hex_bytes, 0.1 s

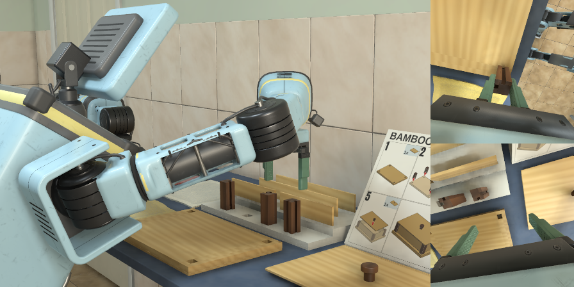R 155 334 1427, 0 100 0, 57 0 -82, 110. L -249 415 1571, 1 100 0, -82 1 -57, 30. Base. Camera 503, 0 17 99, 100 2 0

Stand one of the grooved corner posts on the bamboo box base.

8008008008008008000007FC800806800800800FED800800800
